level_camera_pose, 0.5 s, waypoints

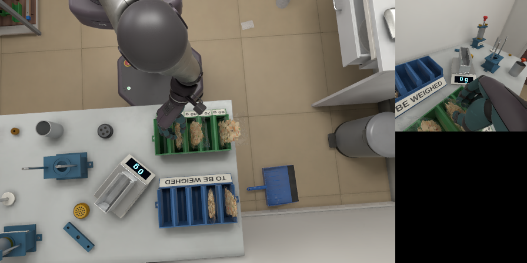R -67 880 88, 23 89 -40, -86 0 -52, 15, tips 15 32 124, 21 62 125, 4 62 125, -13 63 122, -28 65 109. Base. Camera 1037, 0 99 10, 100 0 0
R483720272523589460414500448015t500500500i500500500m500500500r500500500l500500500 B500500500

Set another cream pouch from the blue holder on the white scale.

R486704272523589460414500449015r500499500
